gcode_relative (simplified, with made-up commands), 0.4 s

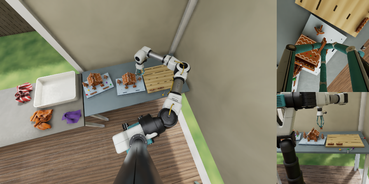R 567 -280 196, 0 0 -100, -98 20 0, 1, tips 0 -10 199, 4 4 199, -4 4 199. Base. Camera 28 -34 1185, 33 -14 -93, -40 -92 0

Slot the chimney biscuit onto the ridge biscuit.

G91 G1 X32.9 Y77.5 Z25.3 A-0.2 B-0.2 C-0.6 S25.3
